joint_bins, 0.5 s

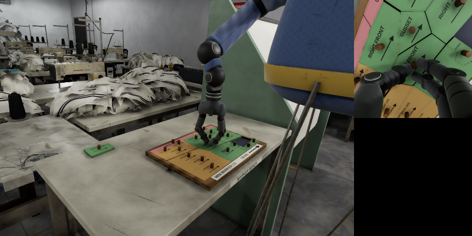R joints 83 44 -126 126 -59 -27 -38, 464 -235 42, -2 -1 -100, -91 -42 2, 1, tips 0 -12 176, 15 14 178, -15 7 177. Torso joints 902. Base. Camera 47 505 427, 59 -73 -33, -76 -64 5

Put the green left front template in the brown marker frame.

128 128 128 128 128 128 128 10 128 123 129 128 134 129 128 131 128 128 128 128 128
